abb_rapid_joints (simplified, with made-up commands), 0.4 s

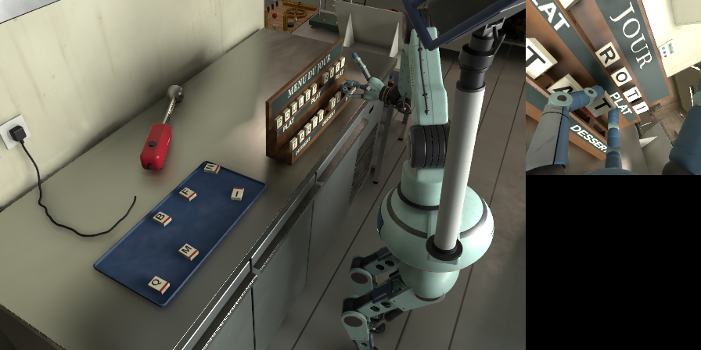R joints 79 48 118 120 91 -104, 274 -492 117, 95 -30 0, -27 -84 47, 92, tips 0 -25 146, 98 57 127, -21 13 146. Torso joints 268. Base. Camera 122 1044 971, 23 -71 -66, -95 -30 -1
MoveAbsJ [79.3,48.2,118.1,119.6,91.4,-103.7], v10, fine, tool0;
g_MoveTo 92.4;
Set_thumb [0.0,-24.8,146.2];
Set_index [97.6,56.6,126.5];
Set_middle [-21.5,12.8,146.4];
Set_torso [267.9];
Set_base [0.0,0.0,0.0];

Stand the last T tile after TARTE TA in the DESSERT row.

MoveAbsJ [79.8,50.6,115.6,116.9,92.7,-104.8], v30, fine, tool0;
g_MoveTo 77.1;
Set_thumb [0.0,-18.2,144.0];
Set_index [97.4,56.2,126.0];
Set_middle [-15.0,4.1,142.8];
